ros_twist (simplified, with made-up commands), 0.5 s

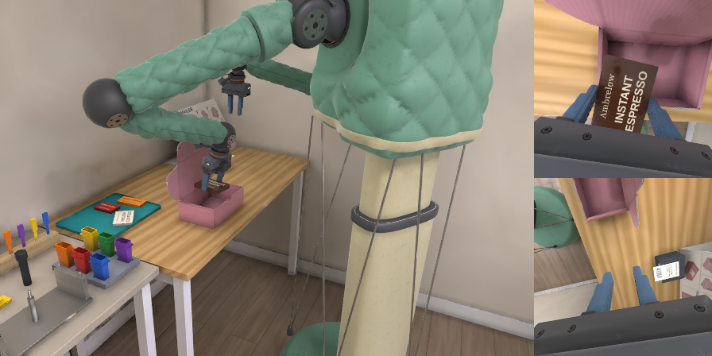R 634 176 362, 4 3 -100, 81 58 5, 31. L 416 374 159, 22 12 -97, 46 -89 0, 74. Base. Camera -906 921 798, 79 -47 -39, -50 -87 3

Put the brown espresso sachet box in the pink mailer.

right_twist: {linear: {x: 0.001, y: 0.000, z: 0.000}, angular: {x: 0.00, y: 0.00, z: 0.00}}
right_gripper: {position: 0.031}
left_twist: {linear: {x: 0.153, y: -0.136, z: -0.067}, angular: {x: 0.00, y: 0.00, z: 0.26}}
left_gripper: {position: 0.072}
cmd_vel: {linear: {x: 0.000, y: 0.000}, angular: {z: 0.000}}
